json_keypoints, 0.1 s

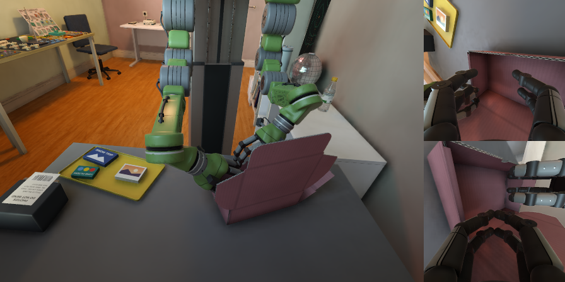R 598 -91 106, -7 76 -65, -9 64 76, 0, tips 19 -6 148, 18 7 146, -18 6 145, -18 -8 147. L 523 -34 106, 6 -55 -83, -10 82 -56, 60, tips 18 39 147, 18 -37 147, -18 -48 146, -18 53 145. Base. Camera 987 -275 541, -80 21 -57, 21 98 6
{"right": {"points": [606.4, -181.8, 183.3, 598.8, -97.1, 98.0, 596.9, -84.3, 113.3], "thumb": [18.8, -5.8, 147.7], "index": [18.4, 7.1, 145.6], "middle": [-18.4, 6.2, 145.2], "ring": [-18.4, -7.7, 147.3]}, "left": {"points": [515.5, 32.7, 205.9, 519.3, -0.7, 84.0, 527.3, -66.6, 128.5], "thumb": [18.1, 38.6, 146.6], "index": [18.4, -37.3, 146.5], "middle": [-18.4, -47.6, 146.4], "ring": [-18.4, 53.2, 145.1]}, "base": [0.0, 0.0, 0.000]}

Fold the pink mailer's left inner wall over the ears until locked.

{"right": {"points": [606.3, -181.1, 182.0, 598.6, -96.4, 96.8, 596.7, -83.4, 112.3], "thumb": [18.5, -3.5, 146.8], "index": [18.4, 4.0, 144.1], "middle": [-18.4, 4.3, 143.7], "ring": [-18.4, -6.7, 147.0]}, "left": {"points": [514.7, 79.8, 221.4, 517.0, 57.9, 96.9, 526.2, -11.7, 134.8], "thumb": [18.1, 38.5, 146.6], "index": [18.4, -37.6, 146.5], "middle": [-18.4, -38.0, 146.7], "ring": [-18.4, 38.5, 146.7]}, "base": [-0.1, 0.0, 0.000]}
